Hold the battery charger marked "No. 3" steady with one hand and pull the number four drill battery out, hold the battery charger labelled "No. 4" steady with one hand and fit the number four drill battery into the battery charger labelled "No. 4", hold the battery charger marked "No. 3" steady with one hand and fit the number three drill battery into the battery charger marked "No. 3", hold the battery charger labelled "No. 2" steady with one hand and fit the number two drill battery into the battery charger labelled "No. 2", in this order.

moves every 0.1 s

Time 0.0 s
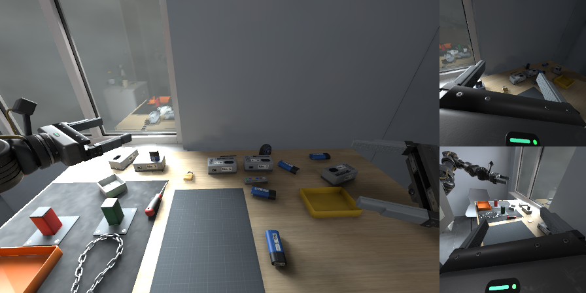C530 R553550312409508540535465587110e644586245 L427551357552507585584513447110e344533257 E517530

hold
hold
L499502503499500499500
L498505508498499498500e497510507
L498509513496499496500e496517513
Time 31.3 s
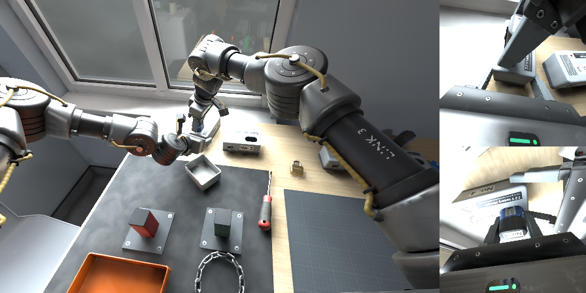C548 R473621382475596511461500408045e529545326 L476630376533555577592500461075e395556321 E498548

hold
hold
R501504499
R501500499
R501497499
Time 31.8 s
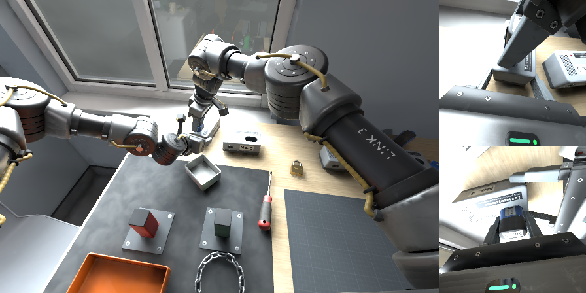C548 R473620381475596510461500408045e529545326 L476630376533555577592500461075e395556320 E498548

R501496499
hold
L500500499
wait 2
R501498499
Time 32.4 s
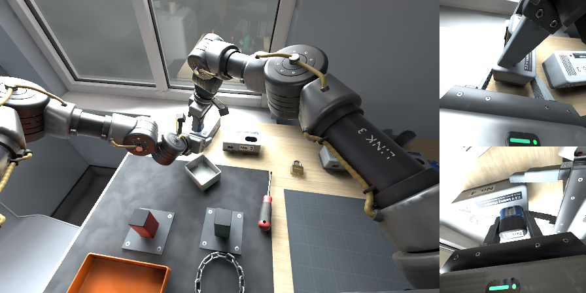C548 R473620381475596510461500408045e529545326 L476629376533555577592500461075e395556320 E498548

R501500499500500500522 L500500500500500500525
hold
hold
hold
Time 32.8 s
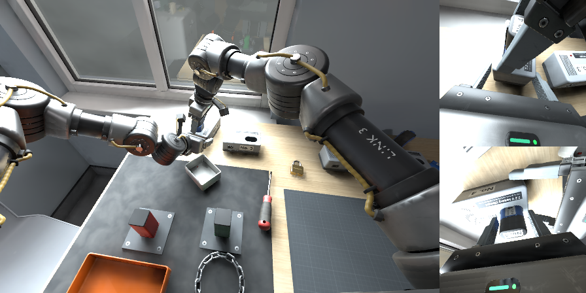C548 R473620381475596510461500408067e529545326 L476630376533555577592500461093e395556320 E498548

hold
hold
hold
R500498499 L500498499
R501495499 L500495499
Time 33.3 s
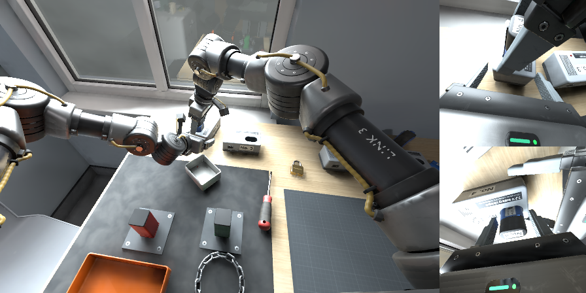C548 R473620381475596510461500408067e529545326 L476629376533555577592500461100e395556320 E498548

R502487499 L499489498
R504479499 L499482497
R505470498e507477499 L499476496
R506466497 L499471495
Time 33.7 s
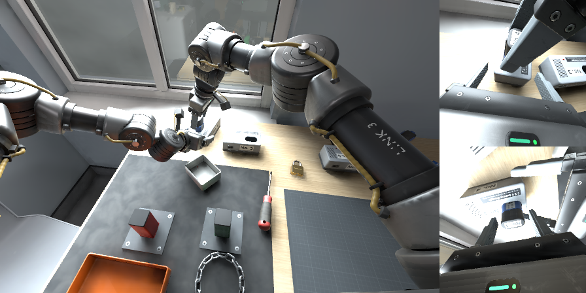C548 R474613381475596510461500408067e531540326 L476623375533555577592500461100e394552320 E498548

R510463496 L498466494
R515464494500500500513 L497462495500500500510
R526472492500498500500 L498459496e500465495
R537481489499497500500 L499456497e502461494
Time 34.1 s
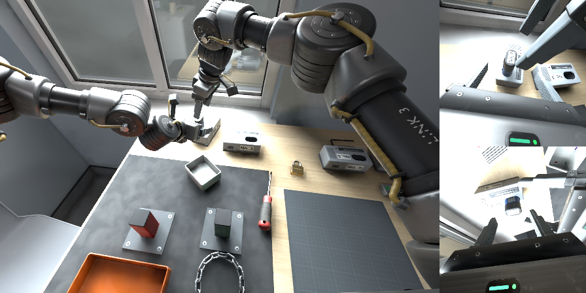C548 R480599379475596511462500408076e540530326 L475609373533555577592500461100e393540318 E498548

R548492487499496499500e559486504 L501458498e504463493
R554498485500496499500e563486500 L501463500e503469494
R559504484500495498500e564491497 L499473502501499500500e502479495
R571513483499494495500 L488478506
